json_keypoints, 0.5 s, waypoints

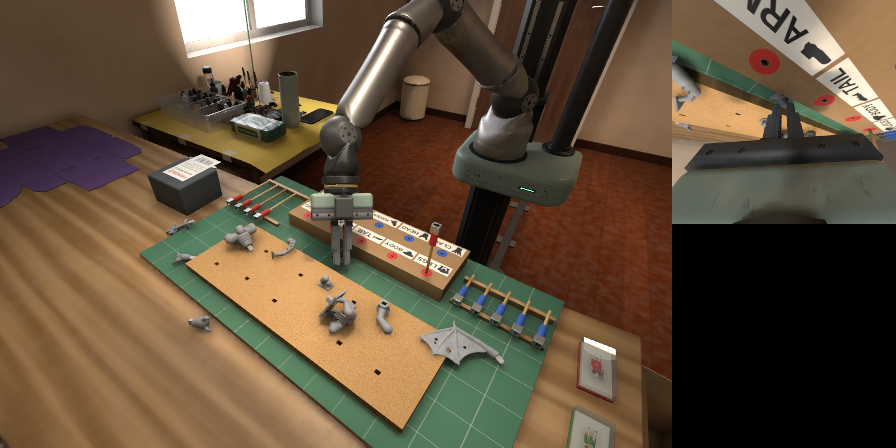R 714 -122 36, 45 32 -83, -64 76 -6, 7. Base. Camera 1122 138 491, -66 -44 -61, -56 83 0
{"arm": {"points": [659.8, -160.6, 136.3, 722.7, -132.8, 37.1, 705.1, -111.9, 35.5]}, "base": [0.0, 0.0, 0.000]}

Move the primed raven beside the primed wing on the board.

{"arm": {"points": [693.9, -107.4, 181.6, 757.4, -79.8, 82.6, 739.7, -58.8, 80.9]}, "base": [-0.2, 0.0, 0.000]}
